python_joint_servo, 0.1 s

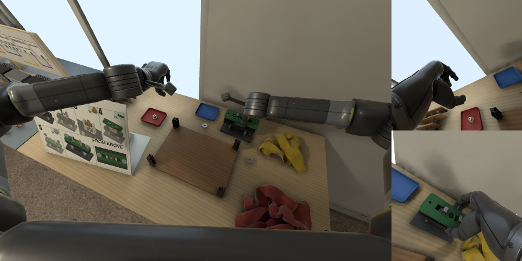R joints 80 43 -101 109 37 -81 102, 495 -197 101, 3 0 -100, 90 -43 2, 48, tips 16 14 124, 24 77 125, 6 77 126, -10 43 56, -22 42 51. L joints 82 50 -86 122 30 -65 71, 515 130 252, 36 -6 -93, -91 21 -36, 26, tips 15 -18 125, 15 -75 126, 6 -43 74, -10 -40 66, -21 -39 60. Torso joints 345. Base. Head 2 55. Camera 70 3 625, 56 2 -83, 4 -100 0
right.servo_j([1.394, 0.743, -1.762, 1.895, 0.650, -1.405, 1.788])
right.gripper.move(0.048)
right.move_thumb(0.016, 0.014, 0.124)
right.move_index(0.024, 0.077, 0.125)
right.move_middle(0.006, 0.077, 0.126)
right.move_ring(-0.010, 0.043, 0.056)
right.move_little(-0.022, 0.042, 0.051)
left.servo_j([1.433, 0.865, -1.496, 2.121, 0.524, -1.138, 1.238])
left.gripper.move(0.026)
left.move_thumb(0.015, -0.018, 0.125)
left.move_index(0.015, -0.075, 0.126)
left.move_middle(0.006, -0.043, 0.074)
left.move_ring(-0.010, -0.040, 0.066)
left.move_little(-0.021, -0.039, 0.060)
torso.move(0.345)
base.move(0.000, 0.000, 0.000)
head.move(0.036, 0.961)

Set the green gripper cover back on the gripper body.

right.servo_j([1.380, 0.742, -1.768, 1.889, 0.628, -1.391, 1.792])
right.gripper.move(0.033)
right.move_thumb(0.016, 0.029, 0.122)
right.move_index(0.023, 0.070, 0.124)
right.move_middle(0.006, 0.069, 0.123)
left.move_middle(0.006, -0.043, 0.073)
left.move_ring(-0.010, -0.040, 0.065)
